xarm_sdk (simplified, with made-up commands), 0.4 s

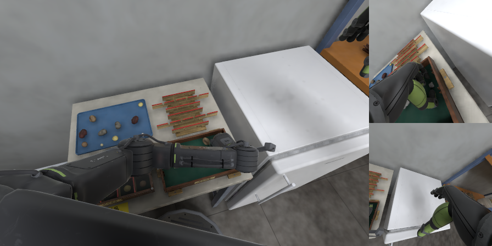R 471 -261 442, 0 0 -100, 100 0 0, 96, tips 15 -12 123, 21 106 124, 4 106 125, -13 107 122, -28 104 102. L 418 -74 8, 3 2 -100, -89 -46 -3, 20, tips 16 -23 106, 17 -71 107, 7 -44 74, -10 -40 65, -22 -40 58. Base. Head 12 56. Camera 92 12 659, 54 11 -83, 20 -98 0
right.set_servo_cartesian([471.1, -260.6, 442.4, -179.9, -0.1, 90.0])
right.set_gripper_position(850)
right.move_thumb(14.9, -12.0, 123.1)
right.move_index(21.1, 105.6, 124.2)
right.move_middle(3.9, 106.3, 125.3)
right.move_ring(-12.6, 106.7, 121.6)
right.move_little(-28.2, 104.4, 102.2)
left.set_servo_cartesian([417.6, -73.5, 8.2, -178.1, 0.0, -62.5])
left.set_gripper_position(175)
left.move_thumb(16.5, -22.6, 106.2)
left.move_index(17.1, -71.1, 107.3)
left.move_middle(6.5, -43.7, 73.6)
left.move_ring(-10.3, -39.8, 65.3)
left.move_little(-22.2, -40.3, 58.2)
base.move(0.0, 0.0, 0.0)
head.move(11.7, 56.1)

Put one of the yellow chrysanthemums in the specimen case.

right.set_servo_cartesian([471.2, -260.6, 442.4, -179.9, 0.0, 90.0])
left.set_servo_cartesian([414.5, -25.2, 59.0, -177.9, 1.0, -70.5])
left.set_gripper_position(178)
left.move_thumb(16.4, -21.7, 105.6)
left.move_index(17.1, -71.1, 107.2)
left.move_middle(6.6, -43.7, 73.7)
left.move_ring(-10.3, -39.8, 65.4)
left.move_little(-21.2, -39.3, 59.2)
base.move(0.1, 0.2, 0.0)
